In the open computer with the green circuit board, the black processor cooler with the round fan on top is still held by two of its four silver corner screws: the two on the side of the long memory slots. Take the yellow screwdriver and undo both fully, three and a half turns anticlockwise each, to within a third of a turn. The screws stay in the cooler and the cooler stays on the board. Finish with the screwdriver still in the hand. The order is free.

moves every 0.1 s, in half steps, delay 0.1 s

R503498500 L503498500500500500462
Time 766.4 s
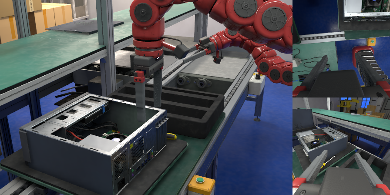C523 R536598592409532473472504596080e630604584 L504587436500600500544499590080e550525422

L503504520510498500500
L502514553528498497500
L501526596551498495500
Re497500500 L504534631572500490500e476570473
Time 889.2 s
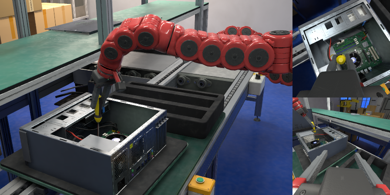C523 R536599592409532473472504596080e630604584 L461612504469589533577503563023e531553470

L504514499500498500500
L502516499499486498500
L497514500499472496500
L494514499500450493500
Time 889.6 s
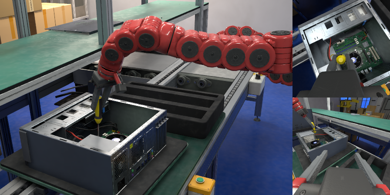C523 R537598592409532473472504596080e630604584 L461613504468589532575503566023e532555471

L493516500501434492500
L493514500501422492500
L494514499502416493500
L497514500502414496500
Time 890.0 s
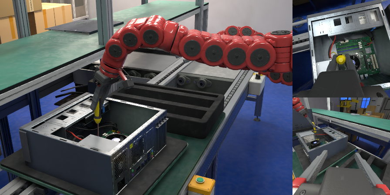C523 R537598592409532473472504596080e630604584 L460613503461590521549501587023e535555480

L502514496503414498500
L506516495506416501500
L508516494507418502500
L510514493507428502500
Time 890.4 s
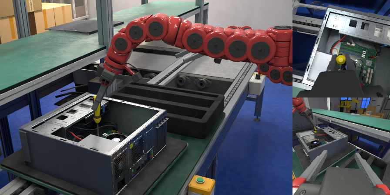C523 R537598592409532473472504596080e630604584 L460613503456590503505499600023e539552490

L509514496506442501500
L508508497504464502500
L506500495503480500500
L505494496
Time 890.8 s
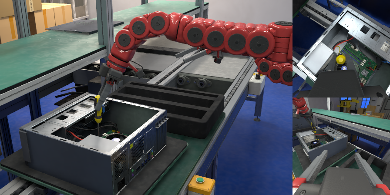C523 R537599592409532473472504596080e630604584 L461613503455589491475497597023e540551495

L503486498503500500500
L497486500500520497500e494498485
Re501500504 L494486502498546497500e486498471
L492492503494582495500e477506445
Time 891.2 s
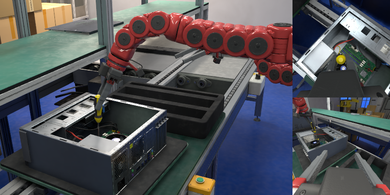C523 R536599592409532473472504596080e630605584 L460612503455589493478497597023e540552493

L494492505495612496500
L500496503496632501500
L507500500498638504500
L512496499500622507500
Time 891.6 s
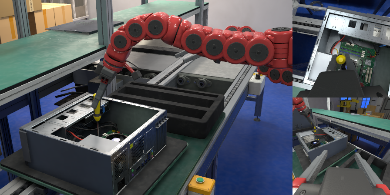C523 R537598592409532473472504596080e630604584 L460612504459590515536501593023e535555480

L514496499500598507500
L512494499502562506500
hold
hold
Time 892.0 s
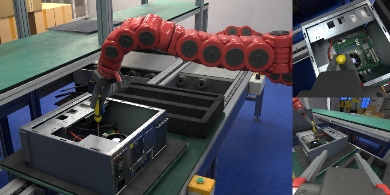C523 R536598592409532473472504596080e631604584 L461611504469589534577503563023e531552470

L506500498500502500500
R502498499
hold
hold
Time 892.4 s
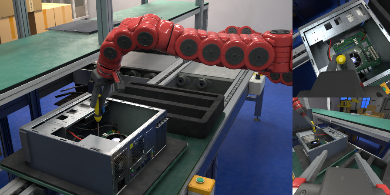C523 R536599592409532473472504596080e630604584 L461611504469589535579503561023e531552469

hold
hold
L504498502
hold
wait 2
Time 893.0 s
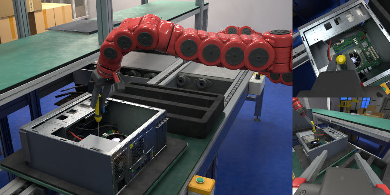C523 R536599592409532473472504596080e630604584 L461612504470589535579503562023e531553469

hold
L503500500
L503504500
L503508500
L504510499
L504514499
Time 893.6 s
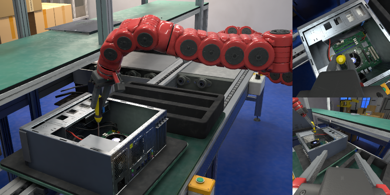C523 R536599592409532473472504596080e630604584 L461613504470589535579503562023e531553470

L502514499500498500500
L499516498499486498500
L496516501499472496500
L491516501500450493500
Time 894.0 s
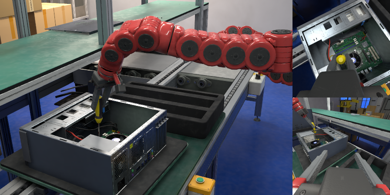C523 R537598592409532473472504596080e630604584 L461613504468589534577503564023e532554471

L490516500501430492500
L492516499502418493500
L496516498502412496500
L498516497502410496500
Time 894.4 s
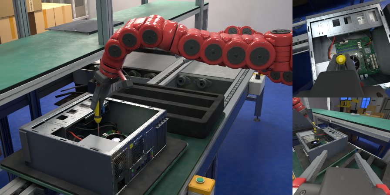C523 R537599592409532473472504596080e630604584 L460613504461589522550501587023e535556480

L499516496503410498500
L502516493504410499500
L507516492506412501500
L511514492506424501500
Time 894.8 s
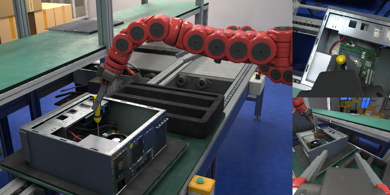C523 R537598592409532473472504596080e630604584 L460613504455589502503499600023e539552491

L512514493504440502500
L510510493506462501500
L506502495503480500500
L504494495503492500500
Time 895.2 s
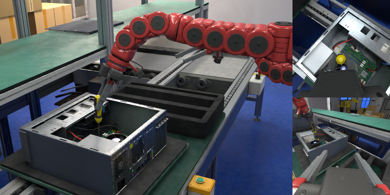C523 R537599592409532473472504596080e630604584 L461613503454588489472497596023e540551496

L502488496502502499500
L497486500500522497500
L493486500496548495500
L492490503495582494500
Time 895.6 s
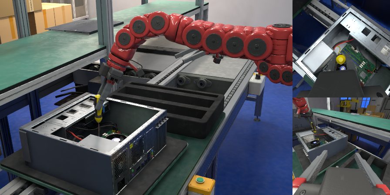C523 R536599592409532473472504596080e630604584 L460612503455589491476497597023e540552494

L491494504496610495500
L498496504497630500500
L505498504500640503500
L511496502500626507500
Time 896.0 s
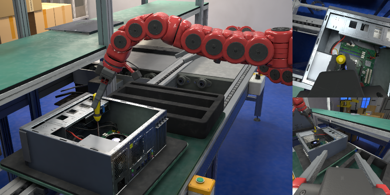C523 R537599592409532473472504596080e630604584 L459612504459590514533500594023e535555480

L515494497501602509500
L513492498503566508500
L512494499501536504500
hold
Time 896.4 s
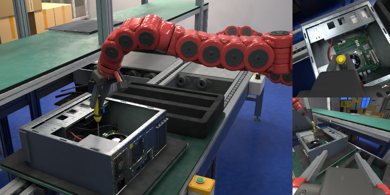C523 R536599592409532473472504596080e631604584 L461611504468588534577503564023e531553469

hold
hold
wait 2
L502502499
L502506499
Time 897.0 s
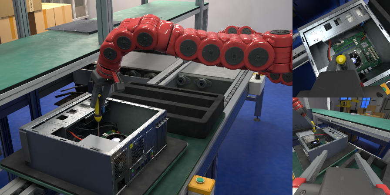C523 R536599592409532473472504596080e630604584 L461611504470589535579503561023e531552469

L502510499503500500500
L502508499
L502512499
L502514499500498500500
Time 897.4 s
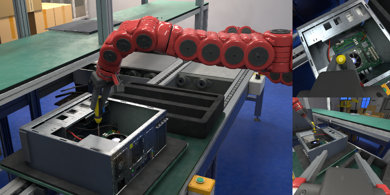C523 R537598592409532473472504596080e630604584 L461613504470588536579502561023e531553468

L500516500500488500500
L496516501500474497500
L493516500499456496500
L491516501500440493500
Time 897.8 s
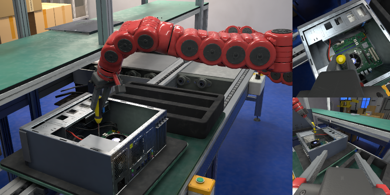C523 R537598592409532473472504596080e630604584 L461613504467588534575502567023e532554471

L493516500501430494500
L493516500501424494500
L496516498502424496500
L498516497500424497500
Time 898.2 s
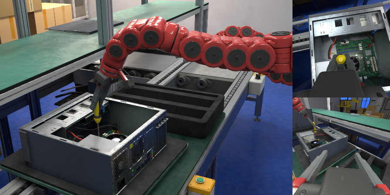C523 R537598592409532473472504596080e630604584 L459613504460589520546500589023e535556480

L501514494502424499500
L504514495503424500500
L507516492504422502500
L510516493505424504500
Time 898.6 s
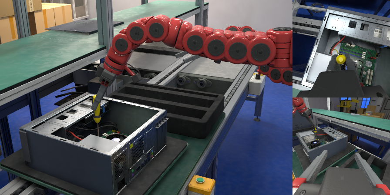C523 R537598592409532473472504596080e630604584 L459613504454589503506500600023e539553491

L511514492505434504500
L511514492507450502500
L508508494506468501500
L505502494
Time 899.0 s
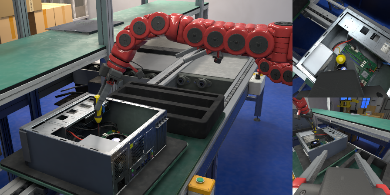C523 R537598592409532473472504596080e630604584 L460613503453588489472498596023e540551496

L505494496503492500500
L503486498501500502500
L500486500500516500500
L496486501498538497500
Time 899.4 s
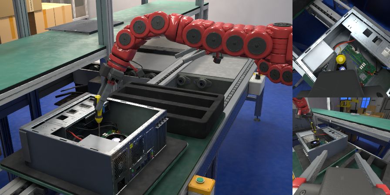C523 R536599592409532473472504596080e630604584 L460612503453587487468497595023e541552496

L494492502495566494500
L490496503495590494500
L492498503496606495500
L495496504499614498500
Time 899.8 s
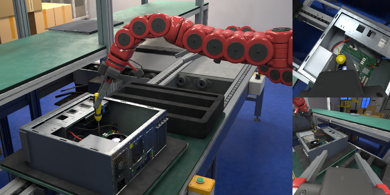C523 R537599592409532473472504596080e630604584 L459612504454589501503500600023e538556487

L506496501501616502500
L514498499502614506500
L516496498503598508500
L516496498501578509500
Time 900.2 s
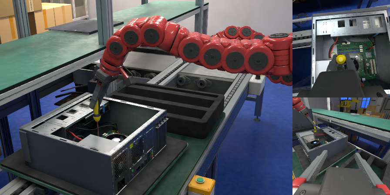C523 R536599592409532473472504596080e630604584 L460612504463589527561501579023e533557472

L512496499502550506500
L509494499
L504494499
hold
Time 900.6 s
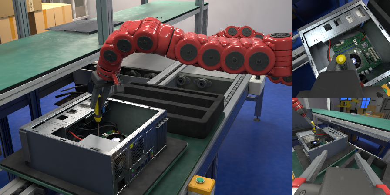C523 R536599592409532473472504596080e630604584 L461612504469587538581503559023e531554467

hold
hold
hold
L504500499501500502500
L504502499
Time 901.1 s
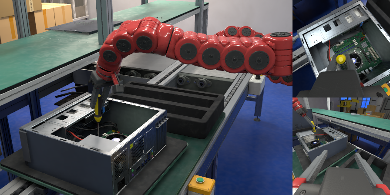C523 R536599592409532473472504596080e630604584 L461612504469587538581503559023e531554467

L503506500
L501504502
L500508500
L502510499
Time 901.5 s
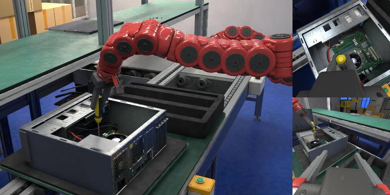C523 R536599592409532473472504596080e630604584 L461613504469587538581503559023e531556466

L502514499502498499500
L500514500502488499500
L496514501500474497500
L492516503500454493500
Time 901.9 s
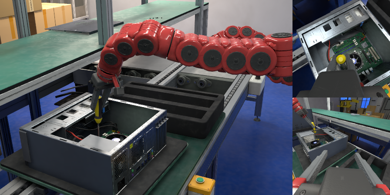C523 R537598592409532473472504596080e630604584 L461613504468587538579503561023e532557467

L488516501501438492500
L491514501500426493500
L494514499501422494500
L496514498500420497500
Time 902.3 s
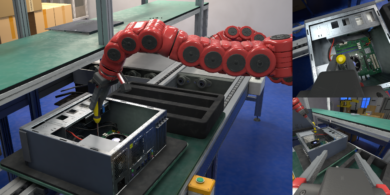C523 R537599592409532473472504596080e630604584 L459613504460588526556501583023e535559476

L499514496503420498500
L501514494503420500500
L505516494503420500500
L508514494504420502500
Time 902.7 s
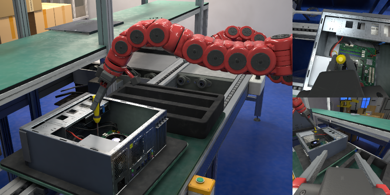C523 R537598592409532473472504596080e630604584 L459613504453588507516500599023e539559487

L511514492505422504500
L514516492507432502500
L514512492507446502500
L510508493506466501500
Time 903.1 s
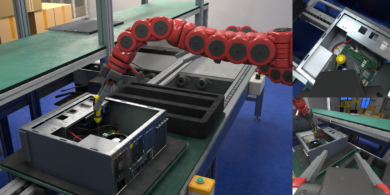C523 R537598592409532473472504596080e630604584 L460613503450586489475498597023e541555496

L509502496503482500500
L505494496
L505488496501500502500
L500486500500518500500
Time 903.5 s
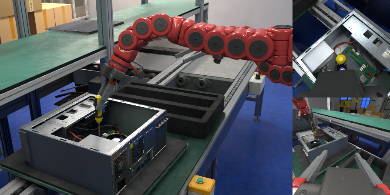C523 R536599592409532473472504596080e630604584 L461613503451586485465497594023e542554498

L496488501497540500500
L490492503495572496500
L488496504495598494500
L492500503495616494500
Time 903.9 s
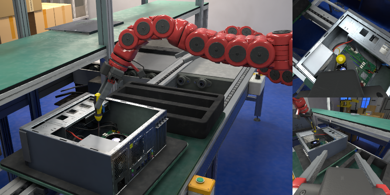C523 R537599592409532473472504596080e630604584 L460612504450586495488498599023e541559491

L498498504499624498500
L507496502500626503500
L514494499501624509500
L519494499503608510500
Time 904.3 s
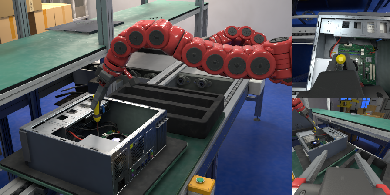C523 R536599592409532473472504596080e630604584 L459612505458588525552501586023e535561473

L519494496503586510500
L515494497502554506500
L509494499501528504500
hold
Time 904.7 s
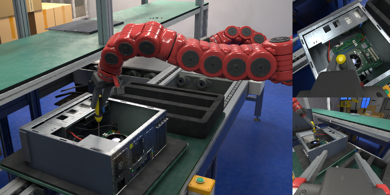C523 R536599592409532473472504596080e630604584 L461612504469585542584503554023e531557464

L504498499
hold
hold
hold
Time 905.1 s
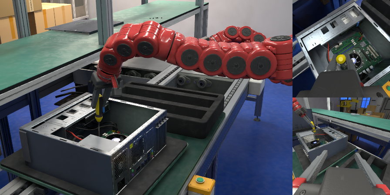C523 R536599592409532473472504596080e630604584 L462612504470585543585504552023e531557464

L502500499
L503504500
L503508500
L503510500
L502512499
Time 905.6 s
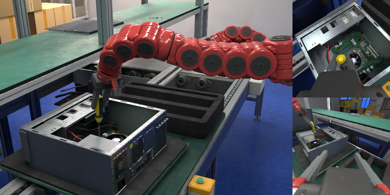C523 R536599592409532473472504596080e630604584 L462613504470585543585504552023e531558464

L502514499500498500500
L497514500502486499500
L493514500501470494500
L488516501500448493500
